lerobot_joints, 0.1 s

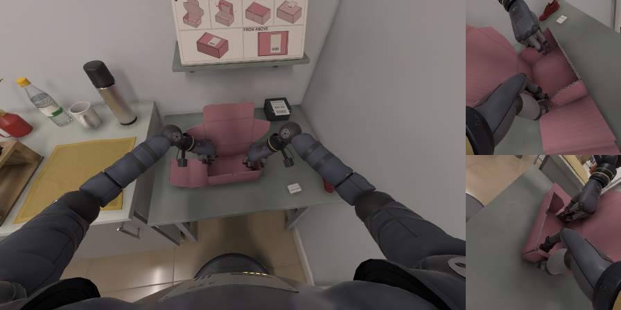R joints 34 29 -43 85 70 -74 -59, 510 -123 44, 4 -6 -100, 3 100 -6, 16, tips 14 32 125, 23 56 124, 6 70 124, -10 43 54, -22 41 53. L joints 42 28 -55 80 72 -59 -45, 545 77 44, 4 1 -100, -23 97 0, 0, tips 13 -35 124, 23 -48 125, 6 -51 124, -10 -42 59, -22 -41 53. Torso joints 770. Base. Head -3 54. Camera 120 -3 672, 59 -3 -81, -5 -100 0
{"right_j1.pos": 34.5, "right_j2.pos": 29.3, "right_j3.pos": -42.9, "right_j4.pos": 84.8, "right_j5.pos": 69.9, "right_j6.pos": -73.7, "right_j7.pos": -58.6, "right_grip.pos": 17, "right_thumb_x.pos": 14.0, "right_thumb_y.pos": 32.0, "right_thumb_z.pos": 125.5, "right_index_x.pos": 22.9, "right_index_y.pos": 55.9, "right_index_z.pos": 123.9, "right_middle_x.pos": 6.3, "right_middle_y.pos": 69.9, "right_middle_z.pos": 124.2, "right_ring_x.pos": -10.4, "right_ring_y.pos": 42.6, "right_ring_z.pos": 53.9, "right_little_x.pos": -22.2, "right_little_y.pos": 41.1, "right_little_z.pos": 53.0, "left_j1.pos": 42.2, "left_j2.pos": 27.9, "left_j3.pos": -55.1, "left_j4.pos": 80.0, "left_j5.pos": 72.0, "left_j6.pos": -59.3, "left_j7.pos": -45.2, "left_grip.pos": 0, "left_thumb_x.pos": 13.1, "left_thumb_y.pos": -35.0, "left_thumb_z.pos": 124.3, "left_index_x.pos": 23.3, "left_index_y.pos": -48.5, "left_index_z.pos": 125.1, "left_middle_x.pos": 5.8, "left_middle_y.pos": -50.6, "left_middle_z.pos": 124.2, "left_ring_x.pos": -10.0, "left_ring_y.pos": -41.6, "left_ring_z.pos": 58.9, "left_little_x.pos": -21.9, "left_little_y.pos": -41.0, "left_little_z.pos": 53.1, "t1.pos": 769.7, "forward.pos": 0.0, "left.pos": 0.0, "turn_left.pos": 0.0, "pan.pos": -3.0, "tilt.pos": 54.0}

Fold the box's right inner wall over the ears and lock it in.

{"right_j1.pos": 34.1, "right_j2.pos": 27.7, "right_j3.pos": -43.3, "right_j4.pos": 78.3, "right_j5.pos": 71.6, "right_j6.pos": -73.4, "right_j7.pos": -61.9, "right_grip.pos": 2, "right_thumb_x.pos": 15.4, "right_thumb_y.pos": 43.8, "right_thumb_z.pos": 122.5, "right_index_x.pos": 22.9, "right_index_y.pos": 56.0, "right_index_z.pos": 123.9, "right_middle_x.pos": 6.3, "right_middle_y.pos": 69.9, "right_middle_z.pos": 124.2, "right_ring_x.pos": -10.4, "right_ring_y.pos": 41.7, "right_ring_z.pos": 58.7, "right_little_x.pos": -21.3, "right_little_y.pos": 40.4, "right_little_z.pos": 53.1, "left_j1.pos": 42.7, "left_j2.pos": 27.1, "left_j3.pos": -55.2, "left_j4.pos": 78.4, "left_j5.pos": 72.3, "left_j6.pos": -59.5, "left_j7.pos": -45.8, "left_grip.pos": 0, "left_thumb_x.pos": 15.9, "left_thumb_y.pos": -42.0, "left_thumb_z.pos": 122.6, "left_index_x.pos": 23.3, "left_index_y.pos": -48.4, "left_index_z.pos": 124.7, "left_middle_x.pos": 5.6, "left_middle_y.pos": -49.6, "left_middle_z.pos": 123.3, "left_ring_x.pos": -10.0, "left_ring_y.pos": -41.6, "left_ring_z.pos": 59.0, "left_little_x.pos": -21.7, "left_little_y.pos": -41.0, "left_little_z.pos": 53.1, "t1.pos": 768.7, "forward.pos": 0.0, "left.pos": 0.0, "turn_left.pos": 0.0, "pan.pos": -3.1, "tilt.pos": 54.1}
